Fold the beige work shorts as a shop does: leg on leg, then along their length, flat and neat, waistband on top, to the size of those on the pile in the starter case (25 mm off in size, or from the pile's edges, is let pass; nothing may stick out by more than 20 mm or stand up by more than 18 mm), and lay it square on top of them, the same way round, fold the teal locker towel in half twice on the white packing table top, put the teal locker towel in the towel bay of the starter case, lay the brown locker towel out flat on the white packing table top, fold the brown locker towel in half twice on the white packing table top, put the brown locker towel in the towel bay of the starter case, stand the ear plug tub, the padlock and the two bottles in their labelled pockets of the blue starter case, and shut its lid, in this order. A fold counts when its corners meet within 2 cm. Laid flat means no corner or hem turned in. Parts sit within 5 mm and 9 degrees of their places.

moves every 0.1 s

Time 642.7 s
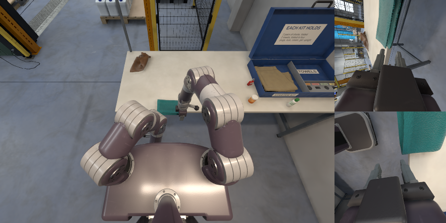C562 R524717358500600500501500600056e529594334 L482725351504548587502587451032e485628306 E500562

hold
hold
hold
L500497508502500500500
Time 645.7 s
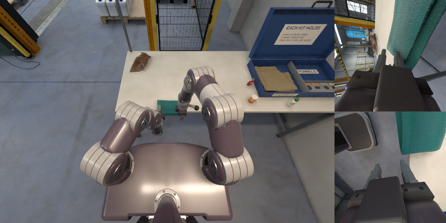C562 R524717358500600500501500600056e529594334 L483725378501534594499594466025e478637315 E500562

L497492492
L498495487
L499498485
L499500483
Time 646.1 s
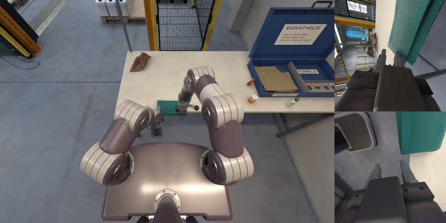C562 R524717358500600500501500600056e529594334 L482723374501534594499594466025e479635313 E500562

L500502485
L500504487
L500504490
L500504492
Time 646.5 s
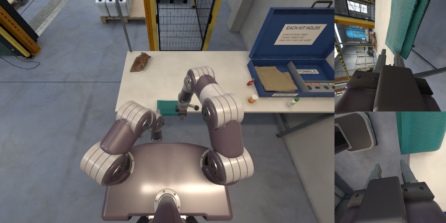C562 R524717358500600500501500600056e529594334 L482725369501534594499594466025e480636311 E500562

L500502495
L500500498
hold
hold
L500501499500500500507
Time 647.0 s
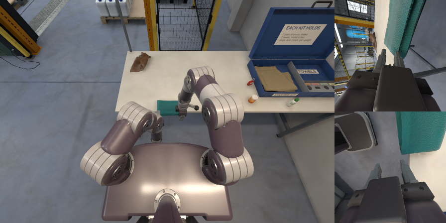C562 R524717358500600500501500600056e529594334 L482726367501534594499594466025e480637310 E500562

L500502498500500500513
L500503498
L500504499
L500505499
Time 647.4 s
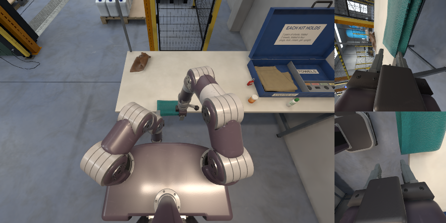C562 R524717358500600500501500600056e529594334 L482727367501534594499594466038e480639310 E500562

L499506499
L500505499
L500505499500500500503
L500505501500500500503
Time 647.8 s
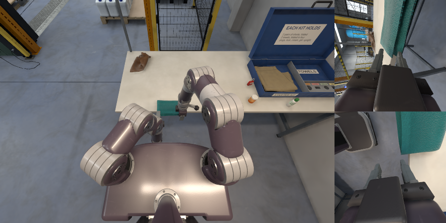C562 R524717358500600500501500600056e529594334 L482730367501534594499594466038e480642309 E500562

L499504503500500500503
L500502505
L500501505
L499500504
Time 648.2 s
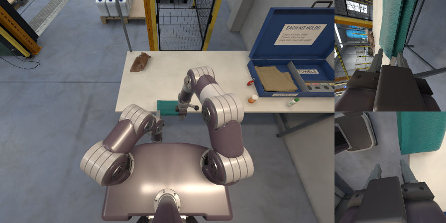C562 R524717358500600500501500600056e529594334 L482732369501534594499594466041e479643310 E500562

L500500504
L500500504
L500499503
hold
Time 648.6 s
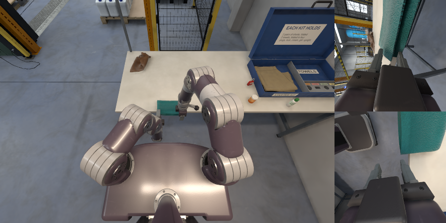C562 R524717358500600500501500600056e529594334 L482732371501534594499594466041e478644311 E500562

hold
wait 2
L500498500500500500497
L500497500500500500492
L500497499
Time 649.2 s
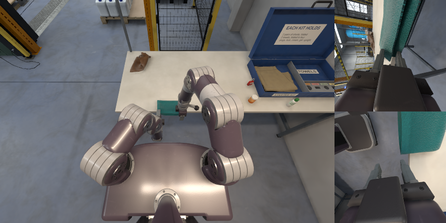C562 R524717358500600500501500600056e529594334 L482732371501534594499594466033e478643311 E500562

L500497498500500500495
hold
L499498498500500500492
L499497497500500499495
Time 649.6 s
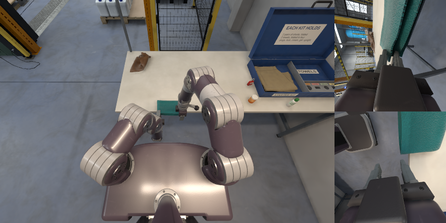C562 R524717358500600500501500600056e529594334 L482731371501535594499594465020e478642311 E500562

L500497497501500499497
L500497498501500500495
L500497497500500500496
L500497497
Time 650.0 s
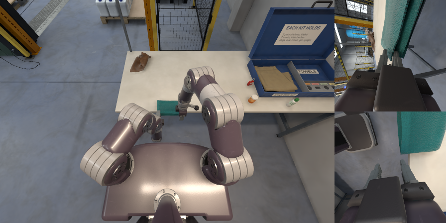C562 R524717358500600500501500600056e529594334 L482730370501534594500594466013e479641311 E500562

L500498497500500500495
L500498497
L500498497
hold
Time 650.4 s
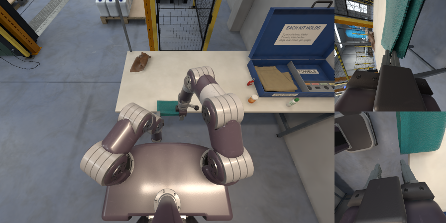C562 R524717358500600500501500600056e529594334 L482730369501534594500594466007e479641310 E500562

hold
L500499499500500500495
hold
L500500499
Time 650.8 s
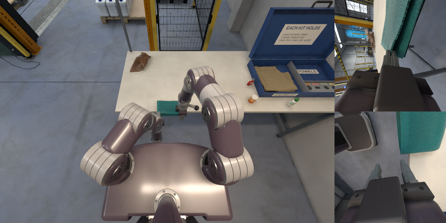C562 R524717358500600500501500600056e529594334 L482729369501534594500594466003e479641310 E500562

hold
hold
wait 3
L500497499
L500495499
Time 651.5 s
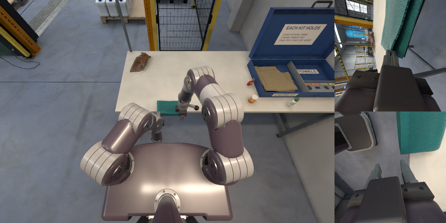C562 R524717358500600500501500600056e529594334 L482729369501534594500594466003e479641310 E500562

L500495499
L500495498
L500496497
L501496497
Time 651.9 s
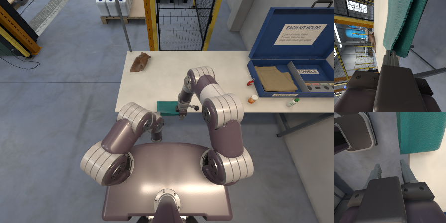C562 R524717358500600500501500600056e529594334 L482728368501535594500594465003e480639311 E500562

L501497495
L501498493
L501499494
L500500496
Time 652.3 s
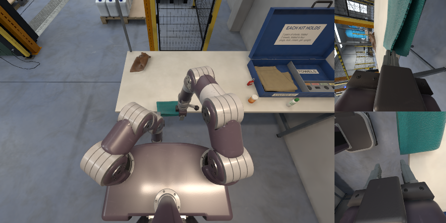C562 R524717358500600500501500600056e529594334 L482727366501534594500594466003e481638310 E500562

L500502497
L500504498
L500505498
L500504499
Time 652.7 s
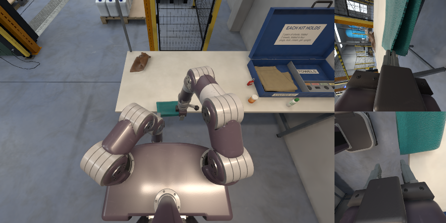C562 R524717358500600500501500600056e529594334 L482729366501534594500594466003e481640309 E500562

hold
hold
hold
R497499506500500500497
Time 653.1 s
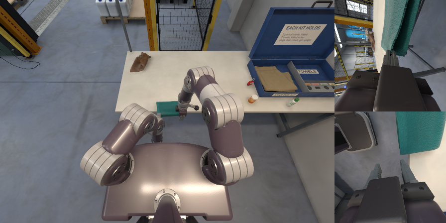C562 R524717358500600500501500600053e529594334 L482729366501534594500594466003e481641309 E500562

R495499514
R493500519500500500496
R491500523500500500491
R490501525
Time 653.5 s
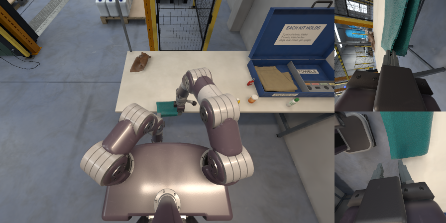C562 R520717367500600499501501600044e528598335 L482729366501534594500594466003e481641309 E500562

R489502527
R487503529
R485505530501500500497
R485509529
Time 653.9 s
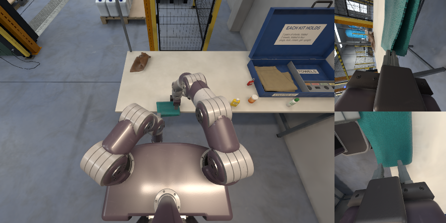C562 R514720381500600499501501600041e526607337 L482729366501534594500594466003e481640309 E500562

R486512525
R491515516
R495518506
R498519501
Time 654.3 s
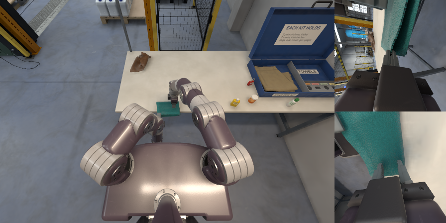C562 R511727386500600499501501600041e525621337 L482729366501534594500594466003e481640309 E500562

R499518500
R500511500
hold
hold
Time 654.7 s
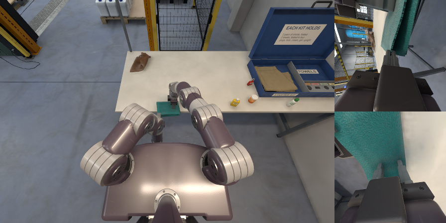C562 R511731387500600500501500600041e525628336 L482729366501534594500594466003e481641309 E500562

hold
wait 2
R500500500
R500500501500501500500
R500501502
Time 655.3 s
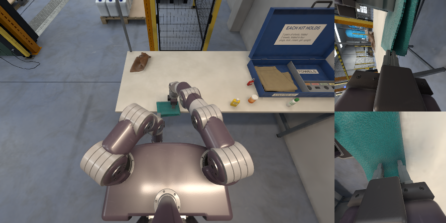C562 R511731388500600500502500600041e525629336 L482729366501534594500594466003e481641309 E500562

R500501503
R501501502
R501500503501501500500
R500501502
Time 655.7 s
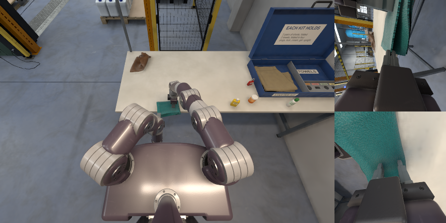C562 R511731389500600500503500600041e526631336 L482729366501534594500594466003e481641309 E500562

R500500502500501500500
R501500502
R501501502
hold
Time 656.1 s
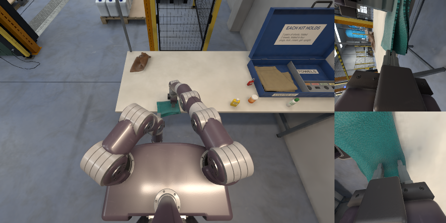C562 R511731391500600499503501600041e526634335 L482729366501534594500594466003e481641309 E500562

R500500500
hold
hold
R500497499502500500500
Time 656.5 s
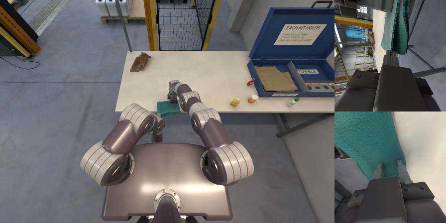C562 R511731391500600500503500600041e526635335 L482729366501534594500594466003e481641309 E500562

R500492499503500500500 L500498499
R499488499503499500500 L500497500
R498487498504499500500 L500496500
R496489497504499499500 L500496500
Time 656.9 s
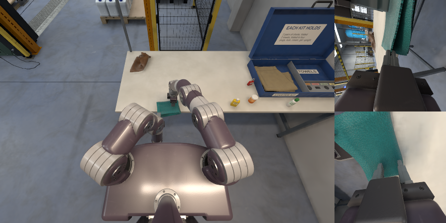C562 R510726390500600506502494600041e525624337 L482728366501535594500594465003e481640309 E500562

R493492497505499499500 L500496500
R487495497506499500500 L499497500
R481496497506499500500 L499497500
R477497497507500500500
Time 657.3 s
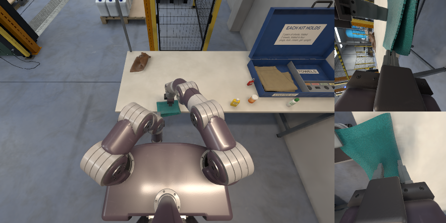C562 R503724390500599515501485599041e520618336 L482727366501534594500594466003e481639309 E500562

R476499497507500500500 L499498499
R478500498506500500500 L499498499
R481503498505500500500 L500498499
R487505499504500500500
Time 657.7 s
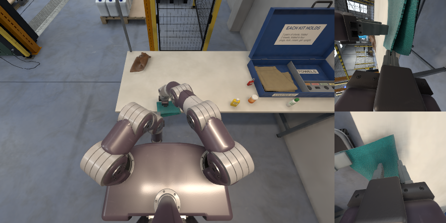C562 R495726389501597523501477597041e514618333 L482727366501534594500594466003e481638310 E500562

R492506499
R496506499
R500506499
R501505499
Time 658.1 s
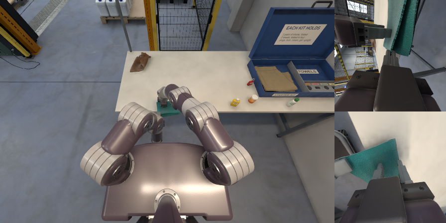C562 R493729389501597524501476597041e513622332 L482727366501534594500594466003e481638310 E500562

R500504499
hold
hold
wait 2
B501500500
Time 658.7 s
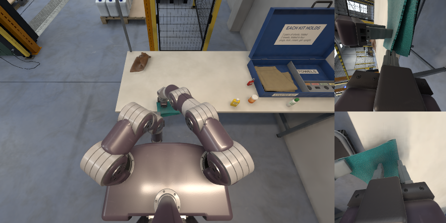C562 R493729389501597524501476597041e513624332 L482727366501534594500594466003e481638310 E500562

R501500499501500500500 B509500500
L500499500 B522500500
R500502503 B535500500
B541500500
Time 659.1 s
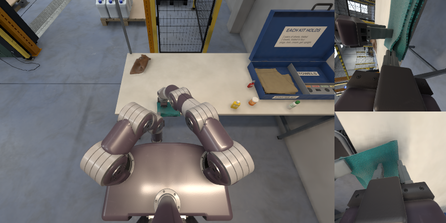C561 R493729391501597525501475597041e513624334 L482726368501534594500594466003e481638313 E500562

B539499500
B529499500
B515500500
hold
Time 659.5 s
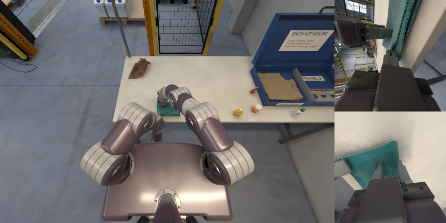C562 R493730388500597523501477597041e513623329 L482728365501535594500594465003e481638307 E500562

hold
hold
hold
hold
